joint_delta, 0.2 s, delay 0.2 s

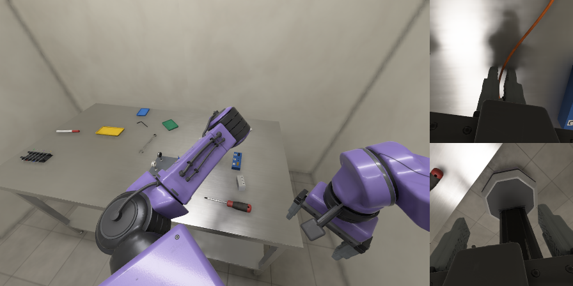R joints 153 7 57 108 129 76 -135, 358 23 268, 0 0 -100, 0 -100 0, 94. L joints 105 7 -45 70 72 -64 -17, 517 533 12, 0 0 -100, 42 -91 0, 11. Torso joints 730. Base. Camera 103 63 653, 48 57 -67, 77 -64 0

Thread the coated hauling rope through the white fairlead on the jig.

R500499500499500501499500 L499502500497500499502499 B500500500
